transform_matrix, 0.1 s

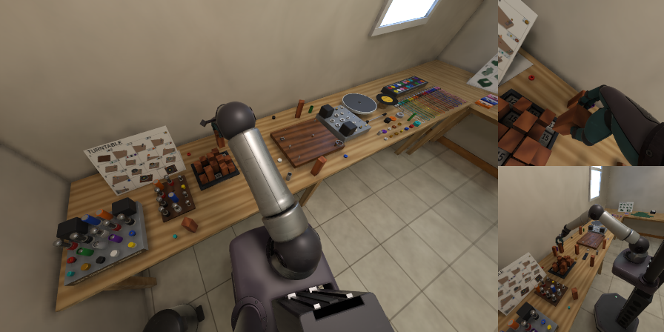R 749 151 248, 0 1 -100, 96 29 0, 35, tips 15 20 124, 24 70 125, 6 70 125, -10 43 56, -22 41 51. Base. Camera 15 139 925, 56 -13 -82, -23 -97 0
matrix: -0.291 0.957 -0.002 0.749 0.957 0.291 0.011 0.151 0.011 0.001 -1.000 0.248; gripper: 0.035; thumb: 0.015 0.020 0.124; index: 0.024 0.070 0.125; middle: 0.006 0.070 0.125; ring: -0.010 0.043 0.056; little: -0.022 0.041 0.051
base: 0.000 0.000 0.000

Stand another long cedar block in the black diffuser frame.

matrix: -0.260 0.966 0.005 0.763 0.966 0.259 0.009 0.149 0.007 0.008 -1.000 0.226; gripper: 0.020; thumb: 0.017 0.039 0.120; index: 0.023 0.060 0.123; middle: 0.006 0.061 0.122; little: -0.021 0.041 0.051
